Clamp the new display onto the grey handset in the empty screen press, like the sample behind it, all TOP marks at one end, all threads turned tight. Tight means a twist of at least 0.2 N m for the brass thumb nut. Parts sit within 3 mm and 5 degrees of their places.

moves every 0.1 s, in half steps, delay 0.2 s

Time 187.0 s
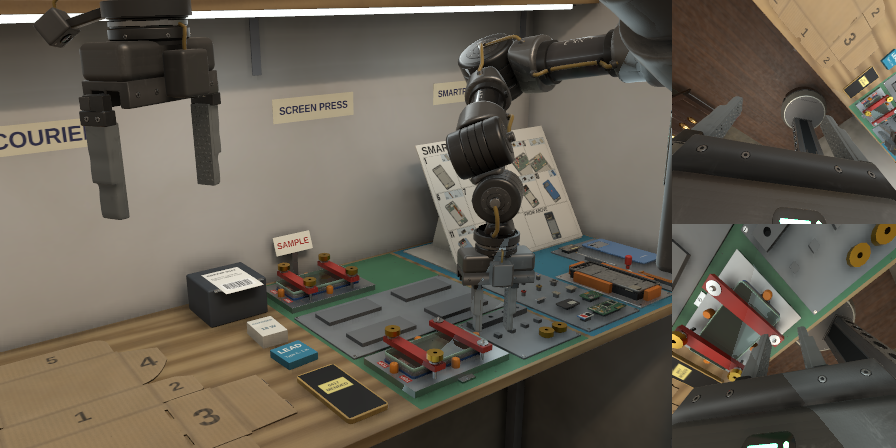C518 R559622498499600499599501516038e567525551 L464538389500600500543500590110e502459340

R539508527500398500500
R539508527500400500500e535504525
R539510527500398500500e535502525
R539510527500398500500
R541510527500398500500
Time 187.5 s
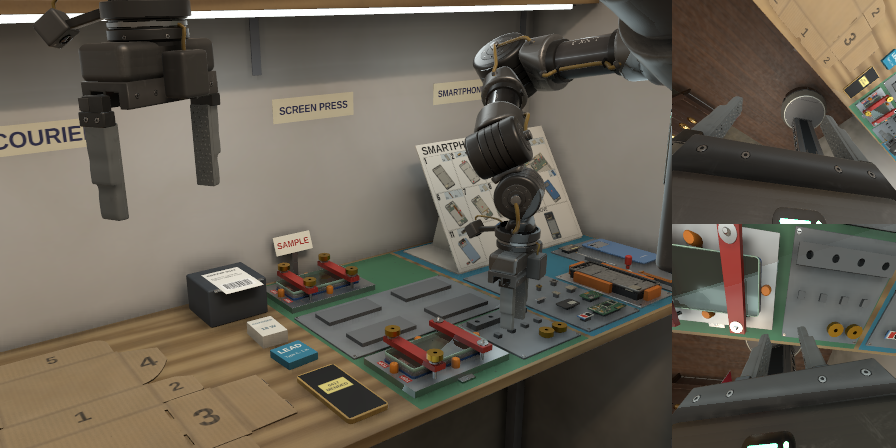C518 R569623504500600500550501587038e575526558 L464538389500600500543500590110e502459340

R543512530500402500500
R545514532500408500500
R543512530500424500500
R539510525500446500500
R529510519500470500500
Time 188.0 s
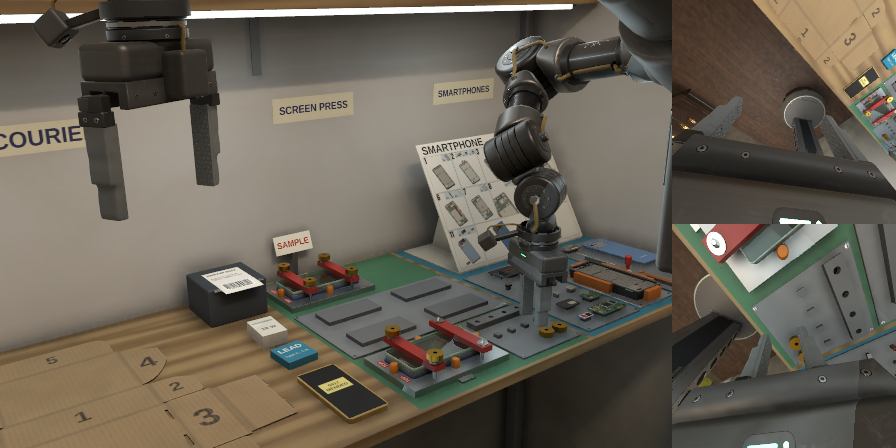C518 R578625511500600500474500596038e588528566 L464538389500600500543500590110e502459340

R518506513e539512515
R508504506e526514507
R504502502500500500500e512506502
hold
hold
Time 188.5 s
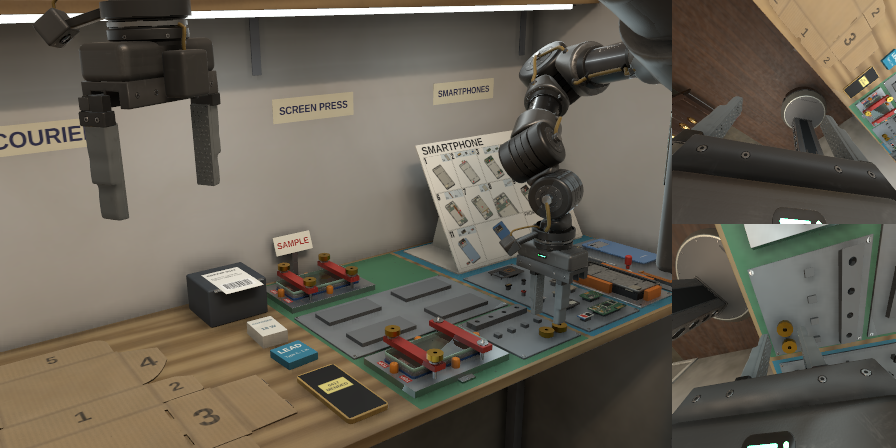C518 R586627516500600500443500582038e599531570 L464538389500600500543500590110e502459340

hold
hold
R500514500
R500526500
R500538502
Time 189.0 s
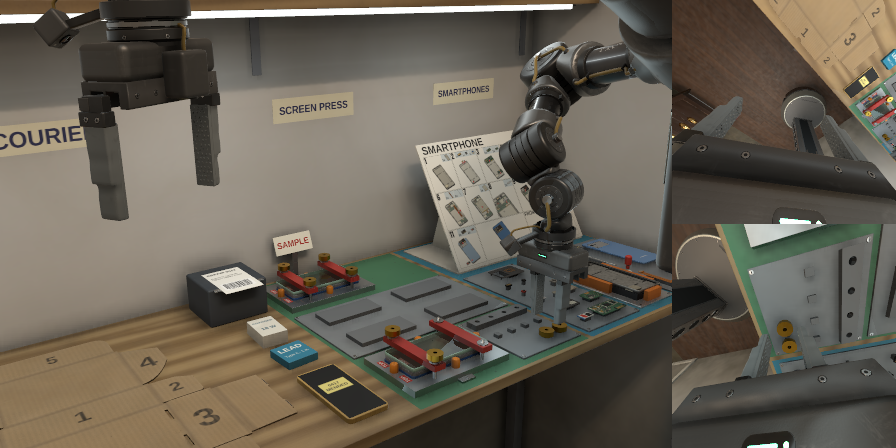C518 R586627516500600500443500582038e599531570 L464538389500600500543500590110e502459340

R500542502
R500534502
R500518500500500500482
hold
R500502498500498500500
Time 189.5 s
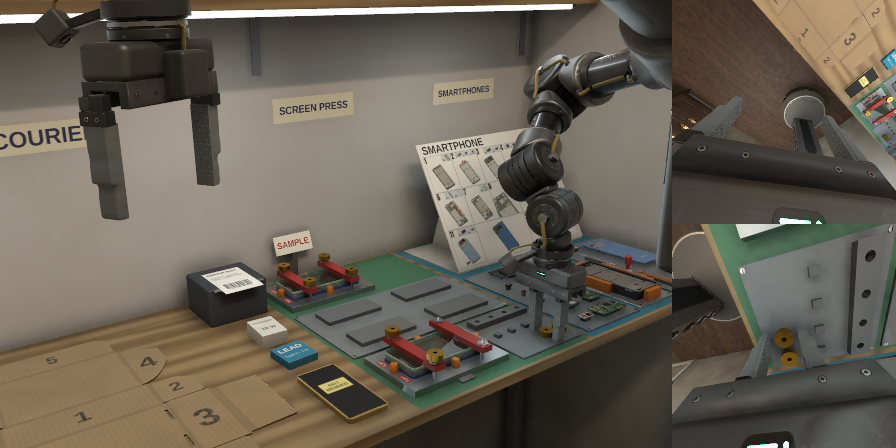C518 R586635517500600500443500582038e601537570 L464538389500600500543500590110e502459340

hold
hold
R500502500500500500493
R500502500500500500504
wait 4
R500492500
R498478500
